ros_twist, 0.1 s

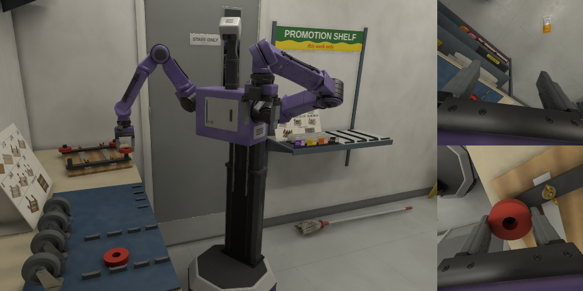R 358 -447 87, 0 0 -100, 80 -60 0, 64. L 436 392 357, 0 0 -100, 0 100 0, 94. Base. Camera 1261 874 550, -76 -59 -27, -62 78 2

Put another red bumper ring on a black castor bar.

right_twist: {linear: {x: 0.000, y: 0.000, z: 0.000}, angular: {x: 0.00, y: 0.00, z: 0.00}}
right_gripper: {position: 0.054}
left_twist: {linear: {x: 0.000, y: 0.000, z: 0.000}, angular: {x: 0.00, y: 0.00, z: 0.00}}
left_gripper: {position: 0.094}
cmd_vel: {linear: {x: 0.000, y: 0.000}, angular: {z: 0.00}}
